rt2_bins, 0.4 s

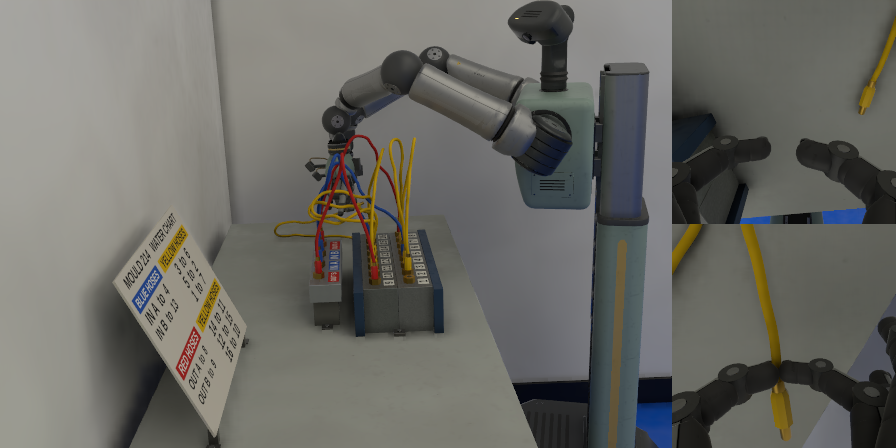R 646 -168 52, 0 -1 -100, 62 -78 1, 0, tips 0 -13 130, 23 77 145, 0 4 133, -23 77 145. L 584 61 129, -6 5 -100, -4 -100 -5, 17, tips 0 18 129, 23 -102 129, 0 -17 131, -23 -102 130. Base. Camera 8 2042 726, 28 -91 -30, -96 -28 -5

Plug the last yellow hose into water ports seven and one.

0 128 128 128 128 128 128 255 128 128 128 128 128 128 128 128 128 128 128 128 127 121 97 128 138 128 220 128 128 128 128 128 128 128 128 128 128 128 128 128 128 128
